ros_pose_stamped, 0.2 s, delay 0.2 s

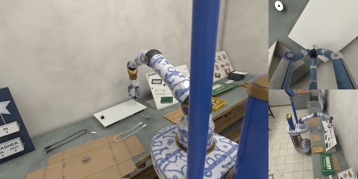R 674 -73 110, 1 0 -100, 97 24 1, 18, tips 0 -17 146, 16 9 146, -14 8 146. Base. Camera -273 453 594, 82 -45 -36, -52 -85 -10
pose: {position: {x: 0.6739, y: -0.0731, z: 0.1104}, orientation: {x: 0.618, y: 0.786, z: 0.003, w: 0.004}}
gripper: {position: 0.0177}
thumb: {thumb_x: 0.0000, thumb_y: -0.0167, thumb_z: 0.1460}
index: {index_x: 0.0159, index_y: 0.0089, index_z: 0.1459}
middle: {middle_x: -0.0137, middle_y: 0.0077, middle_z: 0.1460}
base: {forward: 0.0000, left: 0.0000, turn_left: 0.000}

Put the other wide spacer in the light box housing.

pose: {position: {x: 0.6780, y: -0.0731, z: 0.0874}, orientation: {x: 0.618, y: 0.786, z: 0.003, w: 0.004}}
gripper: {position: 0.0033}
thumb: {thumb_x: 0.0000, thumb_y: -0.0096, thumb_z: 0.1427}
index: {index_x: 0.0055, index_y: 0.0026, index_z: 0.1407}
middle: {middle_x: -0.0039, middle_y: 0.0018, middle_z: 0.1410}
